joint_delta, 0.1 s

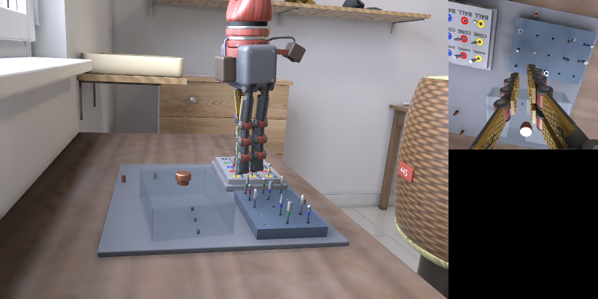R joints -17 23 34 95 -6 32 -3, 524 139 92, -6 -8 -100, -44 90 -4, 13. Torso joints 254. Camera 546 726 251, 2 -97 -24, -100 -4 6

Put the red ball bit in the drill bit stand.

R488513502490511495503500
